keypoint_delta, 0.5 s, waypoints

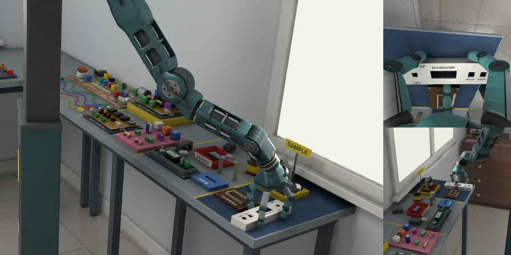R 296 801 1535, 0 100 -1, -98 0 -19, 96, tips 0 -56 152, 49 28 153, -48 28 152. Base. Camera 1622, 3 34 94, 100 -10 0

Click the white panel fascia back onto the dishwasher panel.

R500501499490499499510500503t500506500i496498500m505497500 B500500500
